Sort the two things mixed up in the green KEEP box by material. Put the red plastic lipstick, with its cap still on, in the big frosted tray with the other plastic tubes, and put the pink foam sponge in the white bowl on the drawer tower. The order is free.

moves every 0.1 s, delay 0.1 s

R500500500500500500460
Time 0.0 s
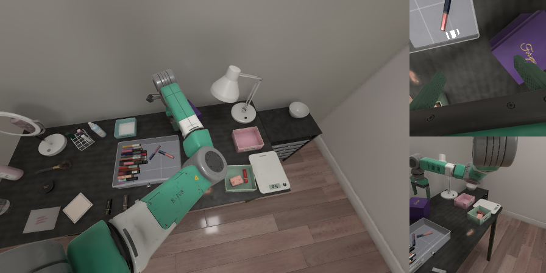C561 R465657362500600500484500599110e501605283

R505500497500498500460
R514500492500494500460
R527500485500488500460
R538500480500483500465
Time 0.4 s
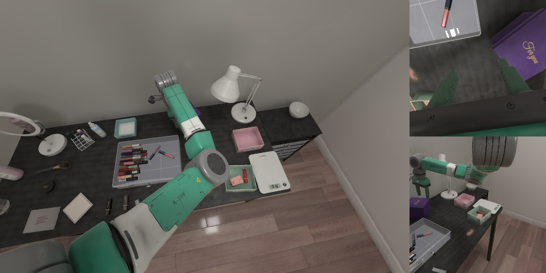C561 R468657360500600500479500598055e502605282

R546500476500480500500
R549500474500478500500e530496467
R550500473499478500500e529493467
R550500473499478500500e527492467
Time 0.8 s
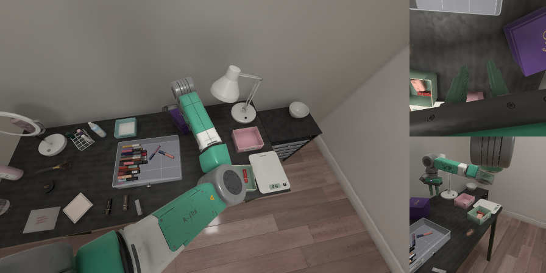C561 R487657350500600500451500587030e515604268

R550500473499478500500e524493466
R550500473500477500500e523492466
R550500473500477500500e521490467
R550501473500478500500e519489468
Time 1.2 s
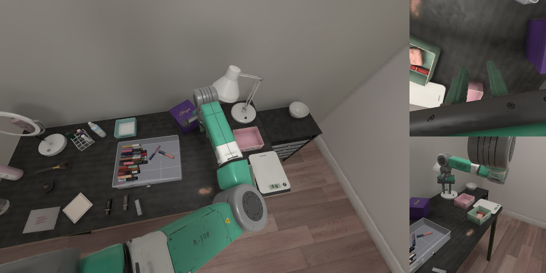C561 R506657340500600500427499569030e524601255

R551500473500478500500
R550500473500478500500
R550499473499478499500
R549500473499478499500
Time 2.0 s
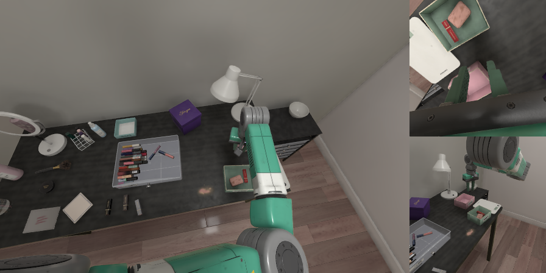C561 R544657319500600500401500517030e533592234

R541500478500482500500e506489485
R530500484500486499500
R517499491500492499500
R508499496
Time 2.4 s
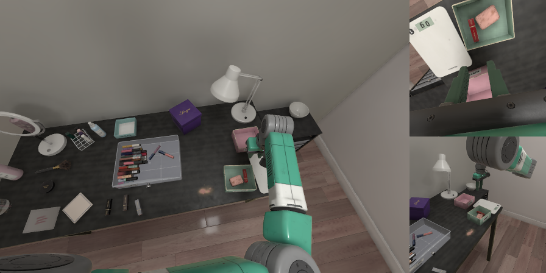C561 R556657313500600500400500498030e535589229

R502500498500499500500
hold
hold
R499501501
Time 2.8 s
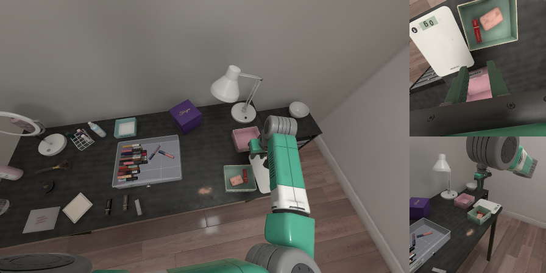C561 R557657312500600500400500497030e535589229

R499504501
R500510500e500509501
R500517500e500517500
R500525500e500524500
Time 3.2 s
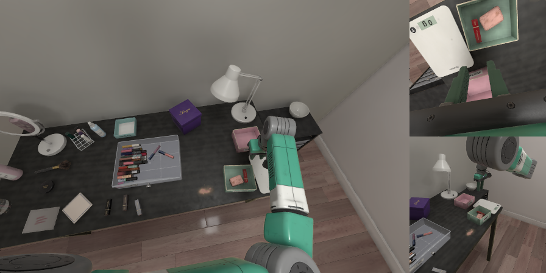C561 R557658312500600500400500497030e535588229

R500529500e499526501
R500528500e499525501
R500523500e500523500
R500522500e500523500
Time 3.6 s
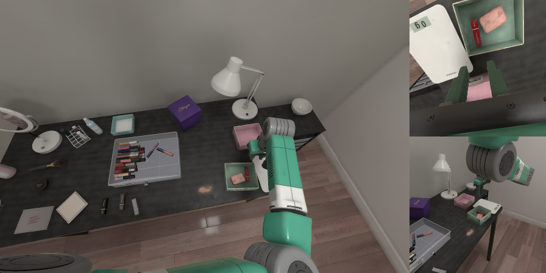C561 R557659313500600500400500497030e535590229

R501522500e500522500
R500521499e500522500
R500521500e500522500
R500520500e501521500
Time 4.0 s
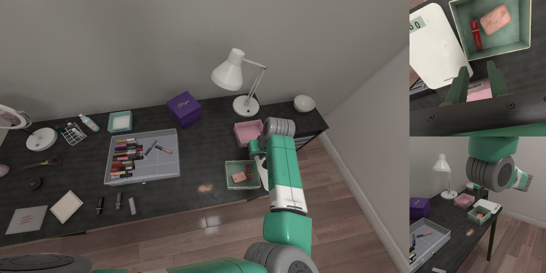C561 R557659312500600500400500497030e535590229

R500523500e500523501
R500522500e500522500
R500522500e500522500
R500522500e501522500
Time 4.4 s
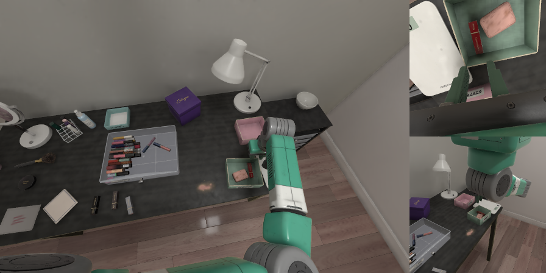C561 R557659312500600500400500497030e535590229

R501522500e501523500
R500519500e501522500
R500512500e501515500
hold
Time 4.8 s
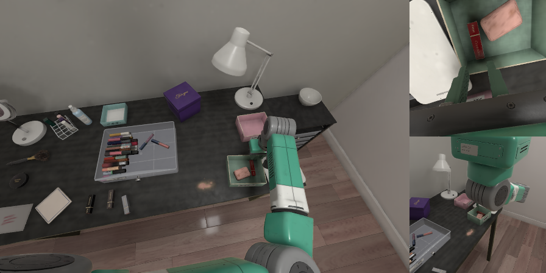C561 R557657313500600500400500497030e535588229

hold
hold
R497508499
R496516498
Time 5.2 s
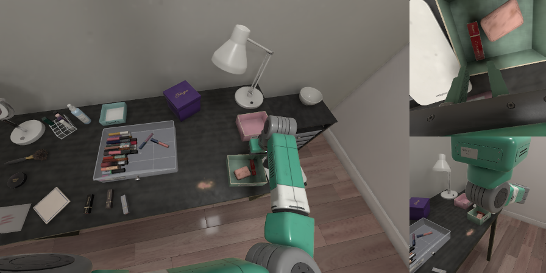C561 R557657312500600500400500497030e535589229

R496527498
R498532499
R499531500
R500525500
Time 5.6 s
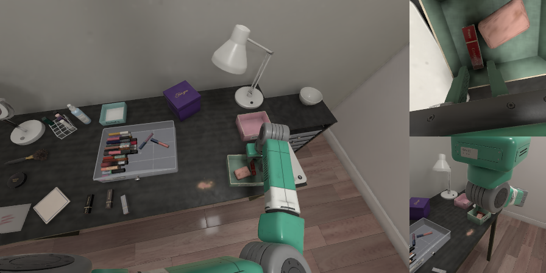C561 R556667312500600500400500497030e533593229

R501519500
R500514500
R500508500
hold
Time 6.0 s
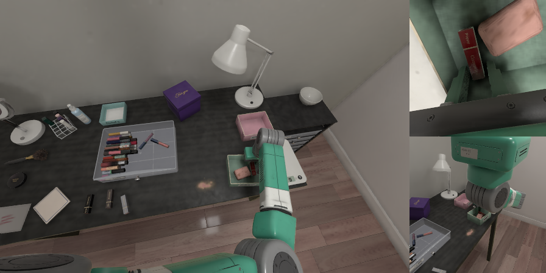C561 R556674312500600500400500497030e531597231

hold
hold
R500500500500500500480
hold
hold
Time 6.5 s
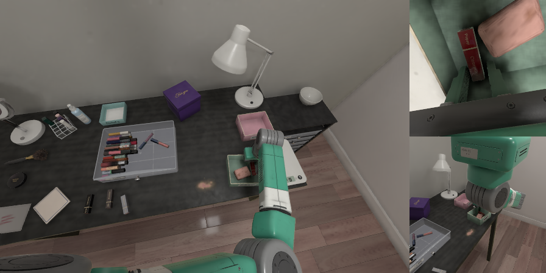C561 R556674312500600500400500497019e531597231

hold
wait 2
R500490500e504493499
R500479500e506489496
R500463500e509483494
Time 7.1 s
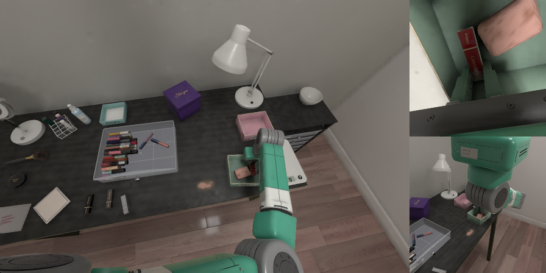C561 R556671312500600500400500497019e532595230

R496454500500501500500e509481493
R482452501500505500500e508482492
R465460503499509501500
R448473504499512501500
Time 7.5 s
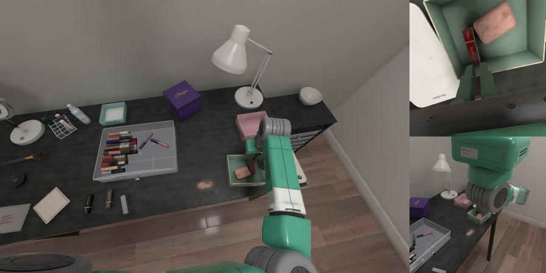C561 R550654312501600500400501502010e535589227

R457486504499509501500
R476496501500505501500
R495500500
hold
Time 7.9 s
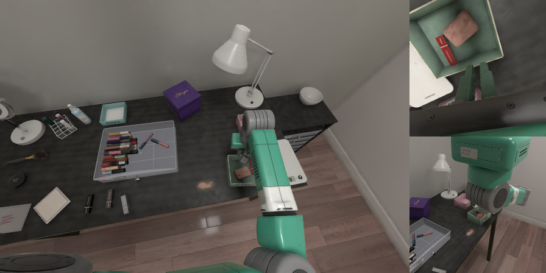C561 R539650313500600500401500511010e534591227

hold
R510502499500498500518
R521505497500496500500
R534509496500494500500
